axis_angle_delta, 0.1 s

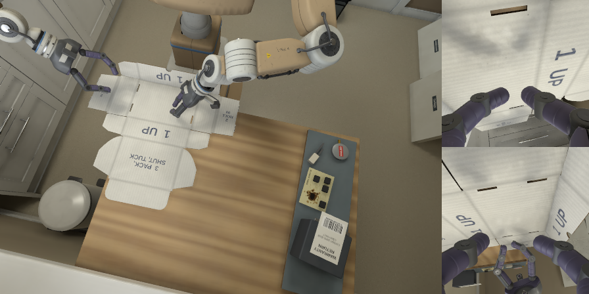R 385 -168 941, -4 68 -73, -98 12 16, 42, tips 0 -33 146, 0 25 146. L 409 31 887, 16 -57 -81, 98 1 18, 11, tips 0 14 146, 0 -14 147. Base. Camera 703 215 1547, -28 -2 -96, -21 98 5

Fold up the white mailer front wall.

right position: -3.7 3.2 -0.7; rotation: 0.02 -0.76 0.65 3.9; gripper: 3.3; thumb: 0.0 0.6 0.0; index: 0.0 -0.1 0.0
left position: 0.0 0.0 -0.1; rotation: 0.72 0.54 -0.44 0.2; gripper: 1.2; thumb: 0.0 0.0 0.0; index: 0.0 0.0 0.0
